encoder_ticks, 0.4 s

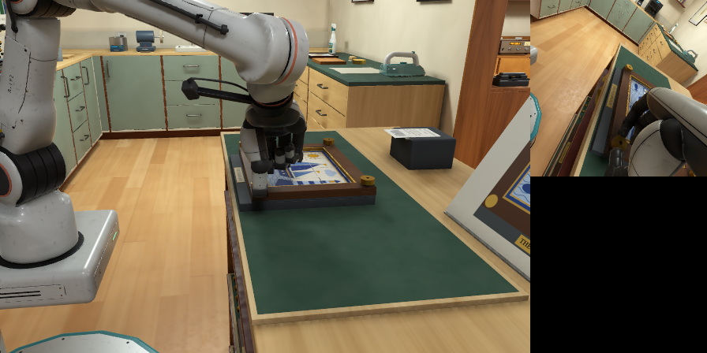R joints 31 14 94 1 106 -151, 514 -139 43, 0 0 -100, 18 98 0, 7, tips 25 47 154, 25 89 156, 9 62 102, -14 57 91, -30 56 82. Torso joints 330. Base. Camera 427 -855 346, 12 93 -36, 99 -13 1
2404,2207,3118,2055,3255,327,7,25,47,154,25,89,156,9,62,102,-14,57,91,-30,56,82,330,0,0,2048

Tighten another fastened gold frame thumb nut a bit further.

2405,2206,3117,2055,3255,327,0,26,61,148,28,73,149,9,61,95,-14,58,84,-30,58,76,330,0,0,2048
